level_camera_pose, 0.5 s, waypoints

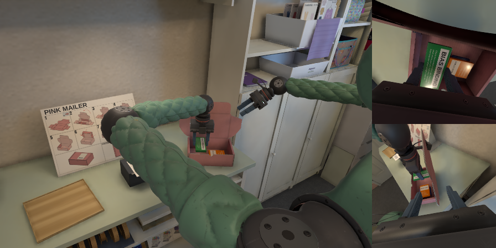R 294 553 1152, -77 64 -3, -1 4 100, 60. L 100 699 1072, 0 100 0, 100 0 1, 50. Base. Camera 782, 2 49 87, 100 -4 0
R574638538423564497499504600060 L525675518500600500600500501050 B500500500

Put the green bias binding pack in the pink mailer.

R573638538423564497499503600060 L525690518500600500600500500049
